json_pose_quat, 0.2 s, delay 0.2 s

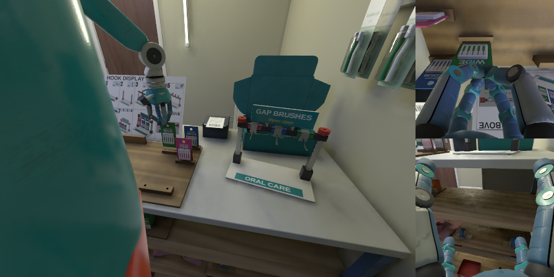R 301 -62 815, 48 88 5, 62 -30 -73, 126, tips 0 -73 123, 72 0 123, 0 72 123, -72 0 123. L 264 597 993, 0 0 -100, -100 -3 0, 0, tips 0 6 122, 7 0 122, 0 -6 123, -6 0 122. Base. Head 57 30. Camera 124 76 1224, 47 73 -50, 84 -54 0
{"right": {"position": [0.301, -0.062, 0.815], "rotation": [0.587, -0.682, -0.087, -0.426], "gripper": 0.126, "thumb": [0.000, -0.073, 0.123], "index": [0.072, 0.000, 0.123], "middle": [0.000, 0.072, 0.123], "ring": [-0.072, 0.000, 0.123]}, "left": {"position": [0.264, 0.597, 0.993], "rotation": [0.001, 0.717, -0.697, -0.001], "gripper": 0.000, "thumb": [0.000, 0.006, 0.122], "index": [0.007, 0.000, 0.122], "middle": [0.000, -0.006, 0.123], "ring": [-0.006, 0.000, 0.122]}, "base": [0.000, 0.000, 0.000], "head": [0.998, 0.527]}

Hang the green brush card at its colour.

{"left": {"position": [0.264, 0.597, 1.000], "thumb": [0.000, -0.018, 0.103], "index": [-0.026, 0.000, 0.091], "middle": [0.000, 0.029, 0.088], "ring": [0.028, 0.000, 0.089]}, "head": [0.996, 0.527]}
